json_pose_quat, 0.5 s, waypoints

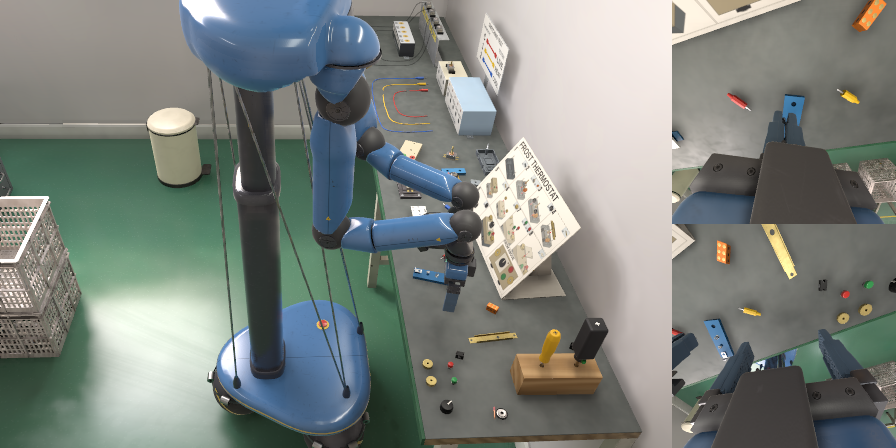R 369 -294 139, 0 0 -100, -23 -97 0, 94. L 421 -110 78, 0 0 -100, -38 -93 0, 7. Base. Camera -22 -1278 1246, 7 75 -66, 100 -6 4
{"right": {"position": [0.369, -0.294, 0.139], "rotation": [0.001, -0.993, 0.115, -0.001], "gripper": 0.094}, "left": {"position": [0.421, -0.110, 0.078], "rotation": [0.001, 0.982, -0.191, 0.002], "gripper": 0.007}, "base": [0.000, 0.000, 0.000]}

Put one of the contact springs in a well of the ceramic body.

{"right": {"position": [0.369, -0.293, 0.139], "rotation": [0.000, -0.993, 0.115, -0.001]}, "left": {"position": [0.401, 0.040, 0.113], "rotation": [0.000, 0.907, -0.421, 0.000], "gripper": 0.005}}
